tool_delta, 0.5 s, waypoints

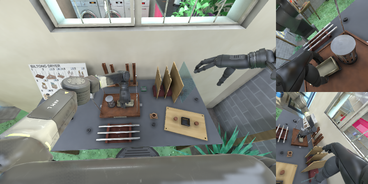R 330 337 331, -17 98 12, -82 -21 53, 96, tips 15 -12 123, 21 106 124, 4 106 125, -13 107 122, -28 104 102. L -108 666 378, 1 100 9, -4 -9 99, 43, tips 15 -17 124, 23 -74 125, 6 -75 125, -10 -43 56, -22 -42 50. Base. Head -2 54. Camera 712, 0 81 59, 100 0 0

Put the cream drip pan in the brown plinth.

R499500500t500500500r500500500 L500501500500500499506t500503500i500498500m500497500r500500500l501501501 B500500500 E500500
